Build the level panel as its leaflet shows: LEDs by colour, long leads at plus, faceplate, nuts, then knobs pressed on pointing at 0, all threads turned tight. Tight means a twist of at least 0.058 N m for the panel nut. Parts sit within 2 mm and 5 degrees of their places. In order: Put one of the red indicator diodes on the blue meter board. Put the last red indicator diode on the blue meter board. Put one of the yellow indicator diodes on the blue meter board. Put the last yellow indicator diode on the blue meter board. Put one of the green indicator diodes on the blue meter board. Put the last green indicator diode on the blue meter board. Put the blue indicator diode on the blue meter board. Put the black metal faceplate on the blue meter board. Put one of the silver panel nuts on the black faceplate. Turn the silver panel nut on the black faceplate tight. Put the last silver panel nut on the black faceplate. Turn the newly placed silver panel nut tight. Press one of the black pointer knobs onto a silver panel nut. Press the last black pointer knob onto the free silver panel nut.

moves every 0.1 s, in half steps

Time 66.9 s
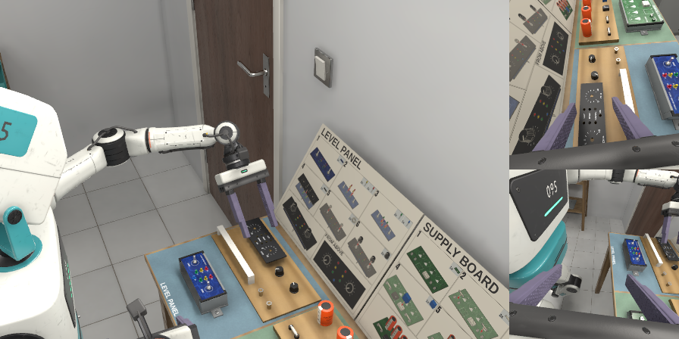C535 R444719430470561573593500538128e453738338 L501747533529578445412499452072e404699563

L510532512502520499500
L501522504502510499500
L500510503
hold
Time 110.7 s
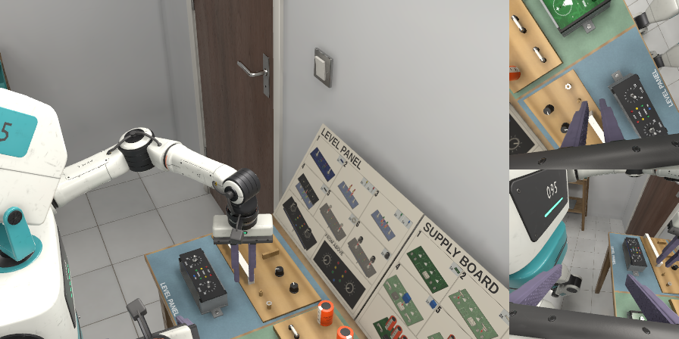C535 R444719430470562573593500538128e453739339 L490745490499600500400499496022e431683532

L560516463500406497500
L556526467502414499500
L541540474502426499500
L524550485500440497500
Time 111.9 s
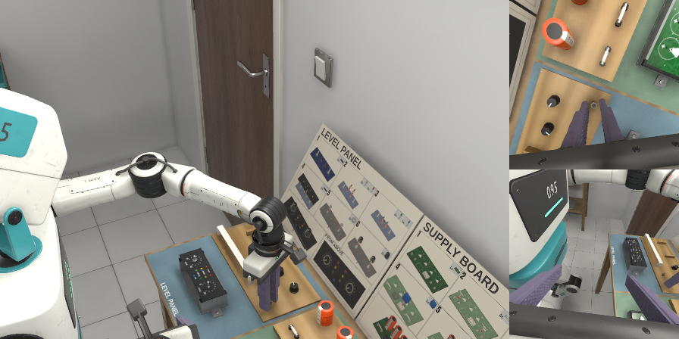C535 R444719430470561573593500538128e453739339 L504757481499600500442499418022e438689517

hold
hold
L500498500
L500486500500494500500
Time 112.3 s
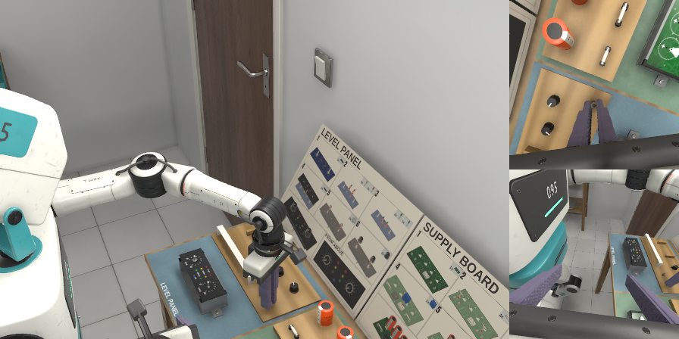C535 R444719430470561573593500538128e453739339 L504757481499600500443499418011e438689517

L500472500500484500500
L496460501500464500500e496472501
L488454502500442500500e494462505
L478454505500426500500e487464521
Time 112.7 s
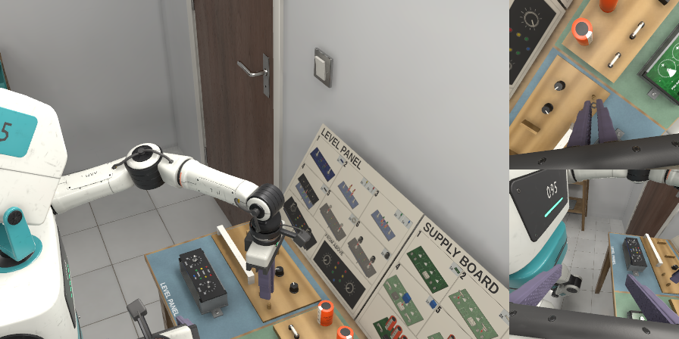C535 R444719430470561573593500538128e453739339 L503749481500600500466500406011e437683518

L464464507500418500500
L455476509500410500500
L449488511500404503500
L448496512500402503500
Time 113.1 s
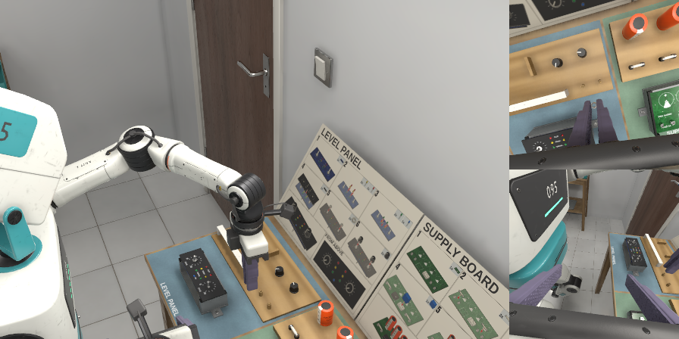C535 R444719430470561573593500538128e453739339 L492743483500600500540500408011e432677527

L448498512500402500500
L446500511500402500500
L446498511498404501500
L446500511500408503500
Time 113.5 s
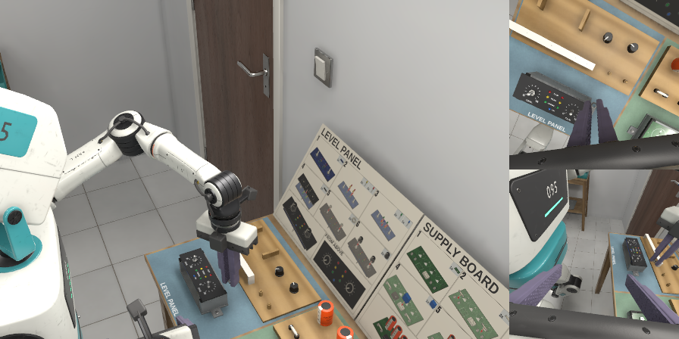C535 R444719430470561573593500538128e453739339 L481743486501600500591499458011e426673536

L446500511500414503500
L446502511498424501500e468476527
L451504512498436501500
L465506508500460503500
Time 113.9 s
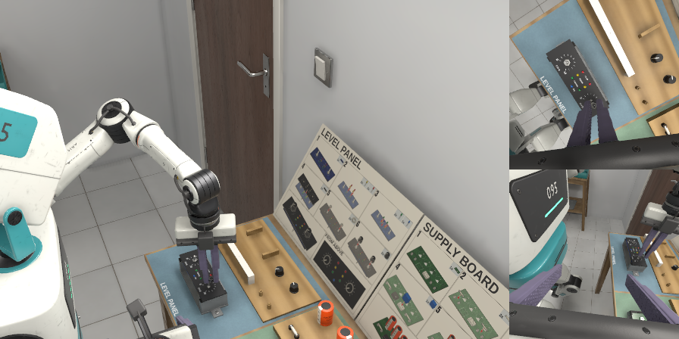C535 R444719430470561573593500538128e453739339 L470744488501600500600499510011e419668542

L484510503500482503500
L496508501
hold
hold
L500502500
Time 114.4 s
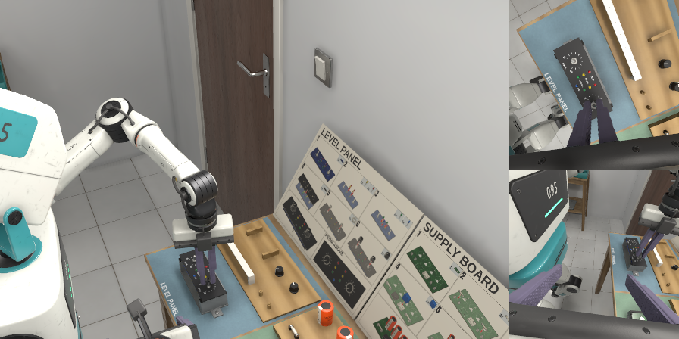C535 R444719430470561573593500538128e453739339 L469745488500600500599500514011e418668543

L502506499
L500510500
L500512500
L500512500
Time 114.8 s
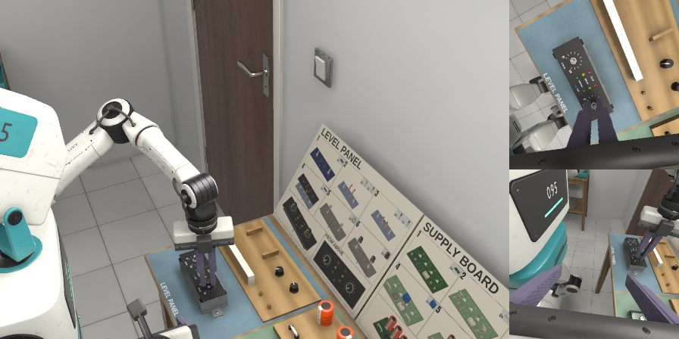C535 R444719430470561573593500538128e453739339 L469747488500600500599500514011e418669543

L500512500
L500510500
L500508500
L500506500
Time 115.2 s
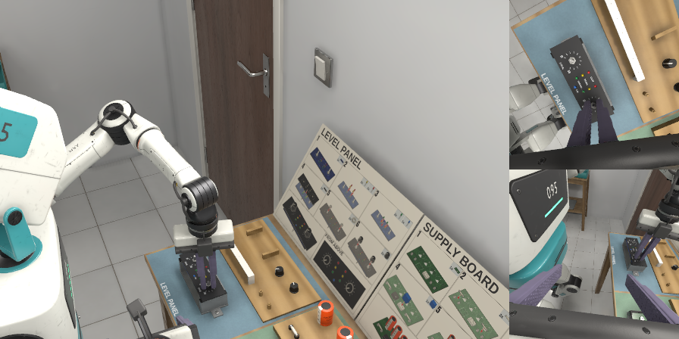C535 R444719430470561573593500538128e453739339 L469749488500600500599500514011e419670543

L500506500502506499500
L500504500500548500500
L500504500500592500500
L500504500500612500500
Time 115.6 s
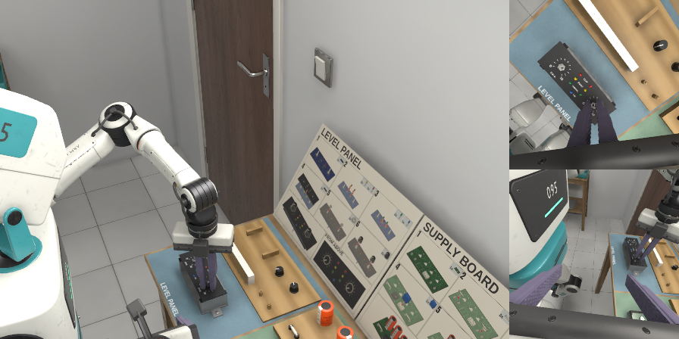C535 R444719430470561573593500538128e453739339 L469749488500600500598500479011e419672544

L500504500500616500500
L500504500500618500500
L500504500500618500500e502516506
L502504499500618500500
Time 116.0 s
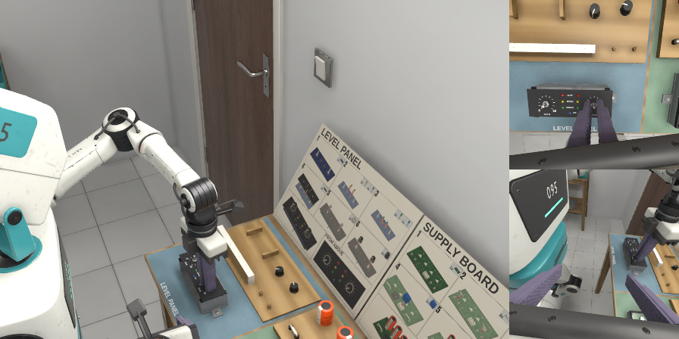C535 R444719430470561573593500538128e453739339 L468749488500600500547500412011e420676545

L502504499500616500500
L500504500500616500500
L500504500500618500500
L500504500500618500500e503510500
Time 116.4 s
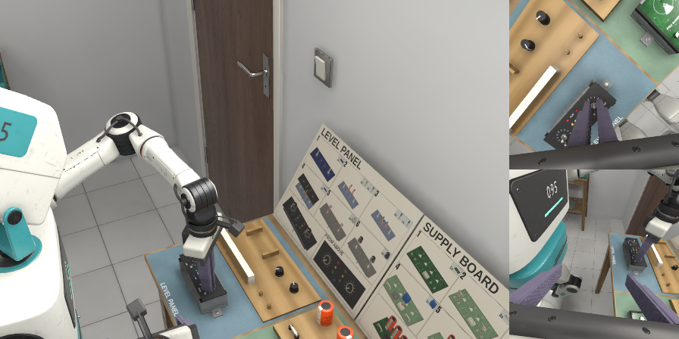C535 R444719430470561573593500538128e453739339 L469749488500600500474500404011e420680546

L502504499500618500500
L502504499500618500500
L502504499500616500500
L499504498500616500500
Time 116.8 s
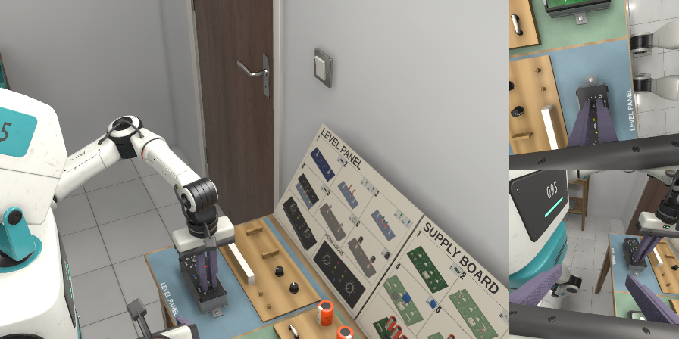C535 R444719430470561573593500538128e453739339 L469749488500600500405500468011e421682546

L499504498500618500500
L499504498500618500500
L499504498501618502500e501510502
L499504498501618502500
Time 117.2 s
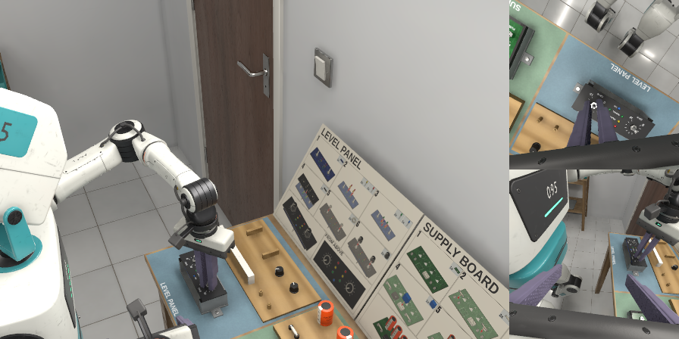C535 R444719430470561573593500538128e453739339 L469749488500600500415500553011e421685547

L499504498501616502500
L499504498500616500500
L499504498500618500500e502506499
L499504498501618502500
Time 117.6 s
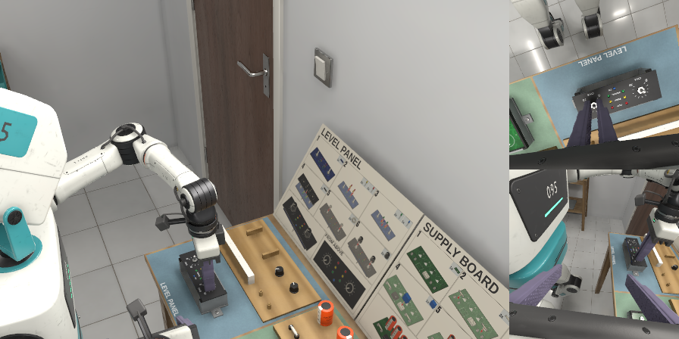C535 R444719430470561573593500538128e453739339 L469749488501600500485500599011e422687547

L497504500501610502500
L498504501501570502500
hold
hold
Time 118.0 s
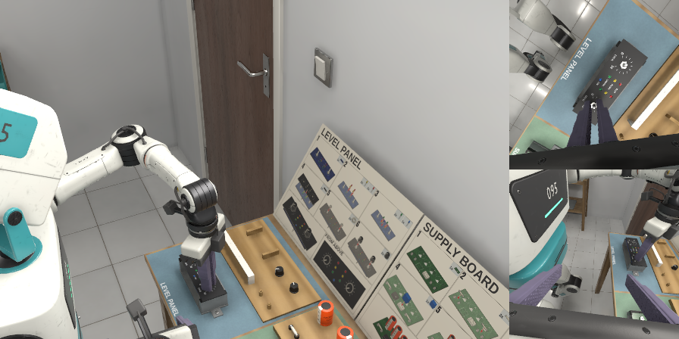C535 R444719430470561573593500538128e454739339 L469749488501600500537500593011e422688547

hold
L498504501500500500510
L498504501500500500507
hold
hold
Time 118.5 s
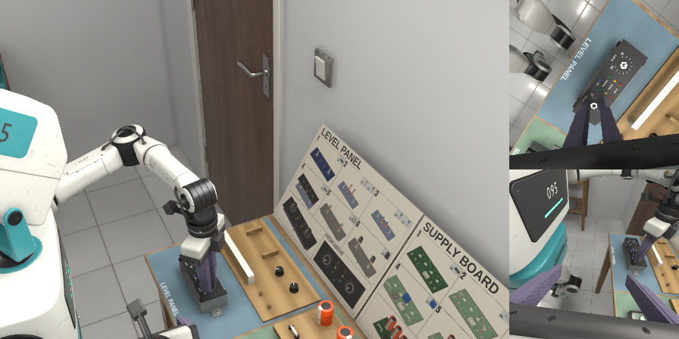C535 R444719430470561573593500538128e454739339 L469750488501600500537500593021e422688547

hold
hold
L500500500500476500500
L500500500500428500500
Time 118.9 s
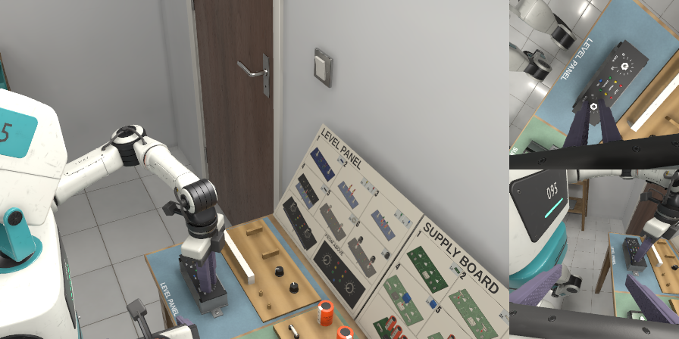C535 R444719430470561573593500538128e454739339 L469750488501600500530500595018e422688547

L500500500500396500500
L500500500500386500500e500486497
L500498500500384500500
L502498499500384500500
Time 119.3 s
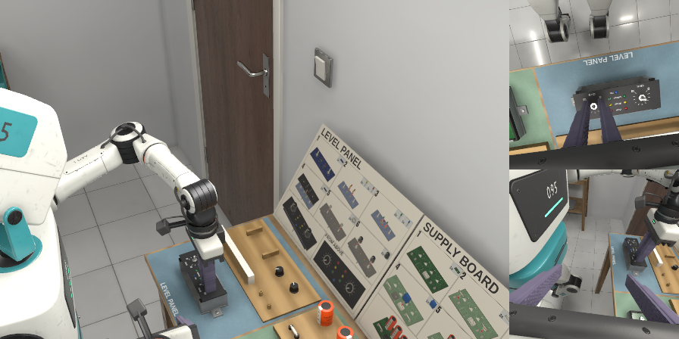C535 R444719430470561573593500538128e453739339 L469750488500600501451499587018e422686547

L500500500498384501500
L500500500499384498500
L500500500500384500500e497486500
L500500500500384500500
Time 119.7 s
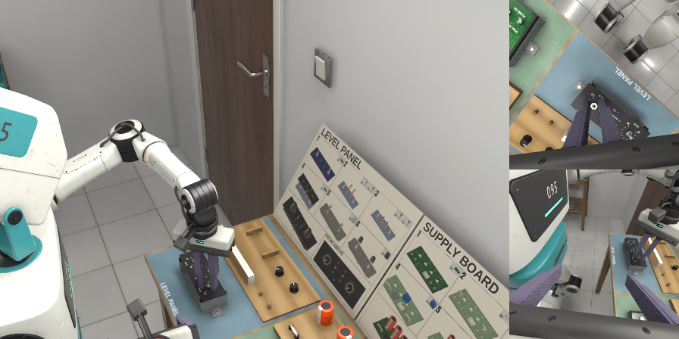C535 R444719430470561573593500538128e453739339 L469750488500600500402500518018e421684546

L500500500500384500500
L500500500500386500500
L500500500500386500500e496482498
L500500500499384498500
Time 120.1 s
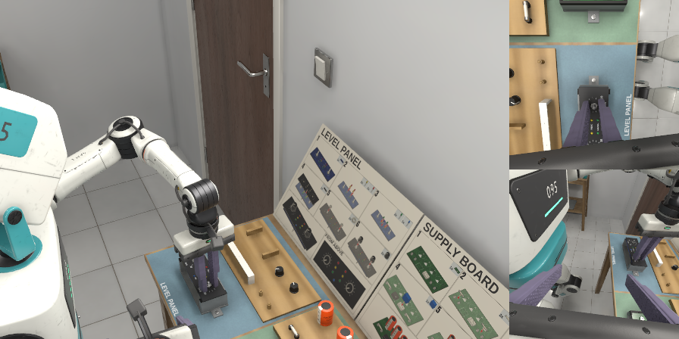C535 R444719430470561573593500538128e453739339 L469750488499600500416499445018e421681546

L500498500499384498500
L500498500500384500500
L500500500500384500500
L500500500500384500500
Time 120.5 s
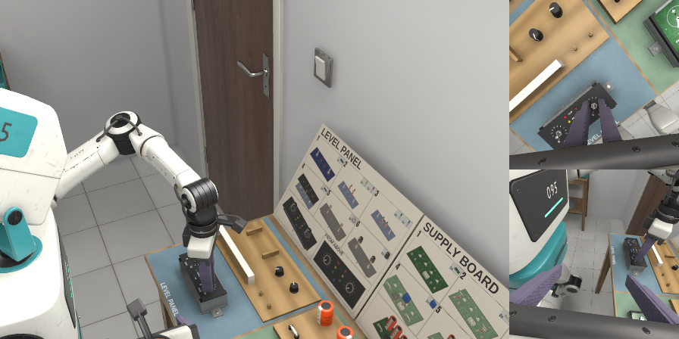C535 R444719430470561573593500538128e453739339 L469750488500600500500500400018e420678546

L500500500500384500500e498480494
L500500500500386500500
L500500500500386500500
L500500500500384500500
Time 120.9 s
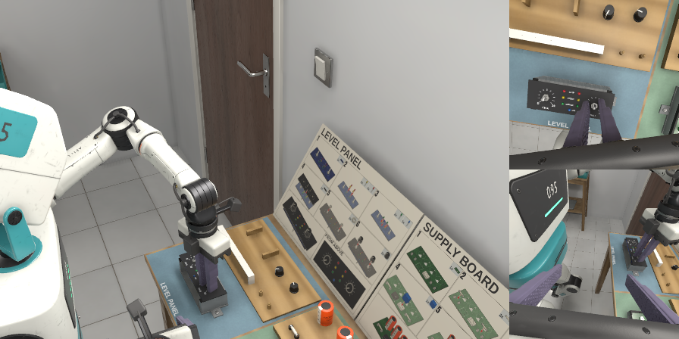C535 R444719430470561573593500538128e453739339 L469750488500600500576499435018e419674545

L500500500500384500500
L500500497500384500500e497474490
L500500500500410500500
L500498500500456500500
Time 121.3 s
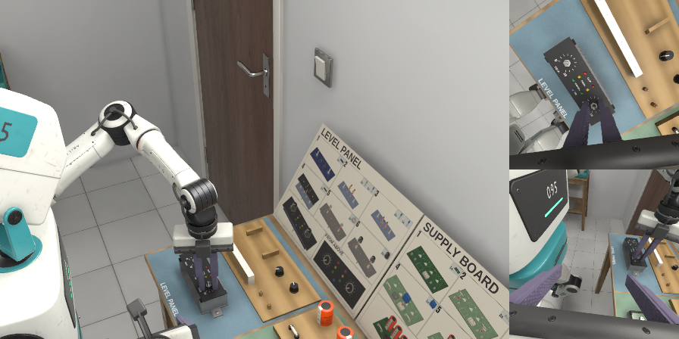C535 R444719430470561573593500538128e453739339 L469750488501600500600499504018e419670543

hold
hold
L500500500500502500482
hold
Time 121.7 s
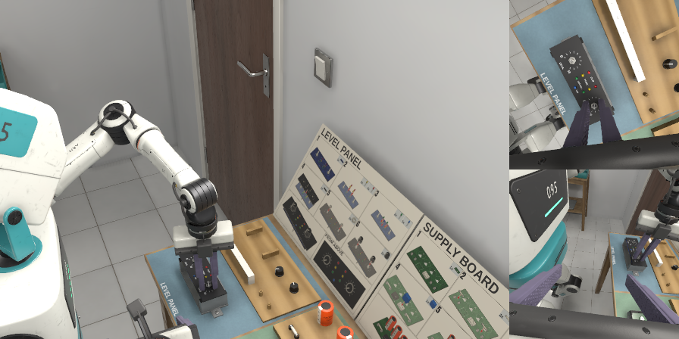C535 R444719430470561573593500538128e453739339 L469749488501600500599499514018e419669543

hold
hold
hold
hold
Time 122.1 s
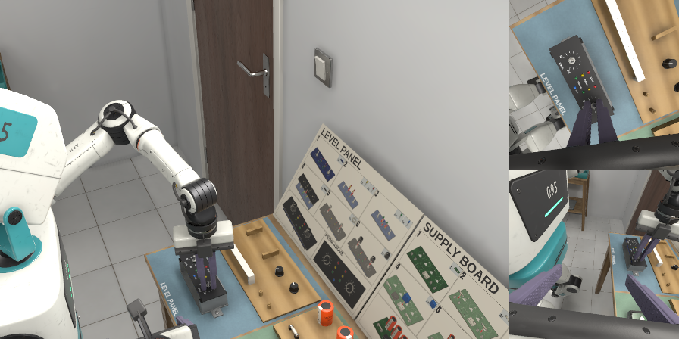C535 R444719430470561573593500538128e453739339 L469749488501600500599499514011e419670543

L500500500500508500500
L500500500500548500500
L500500500500592500500
L500500500500612500500
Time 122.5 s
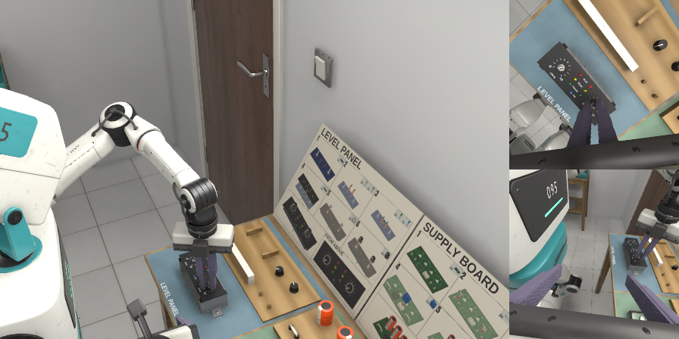C535 R444719430470561573593500538128e453739339 L469749488500600500598500479011e419672544

L500500500500614500500
L500500500500614500500
L500500500500616500500
L500500500500616500500e504514502
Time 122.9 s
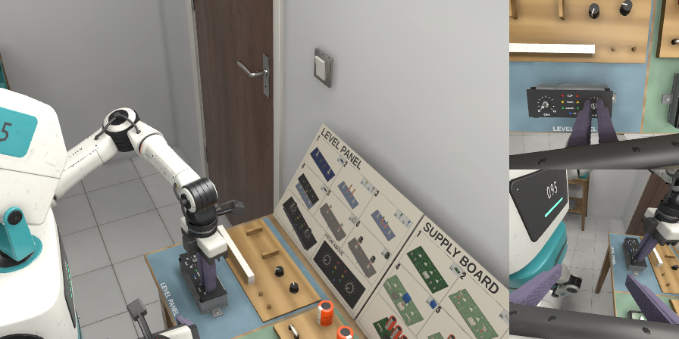C535 R444719430470561573593500538128e453739339 L469749488500600500556500417011e420676546

L500500500500616500500
L500500500500616500500
L500502500500616500500
L500502500500616500500
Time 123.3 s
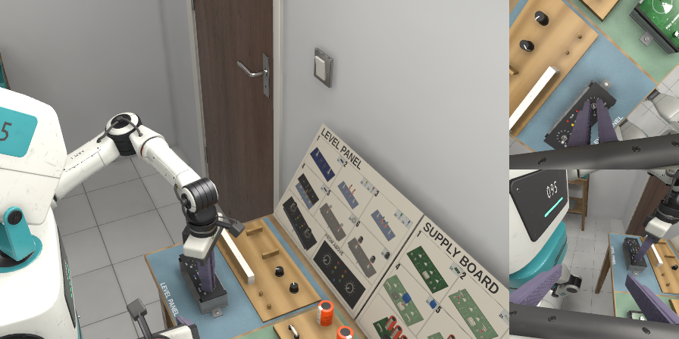C535 R444719430470561573593500538128e453739339 L469749488500600500462500407011e420680546

L500502500500616500500e503510500
L500502500500614500500
L500500500500614500500
L500500500500616500500
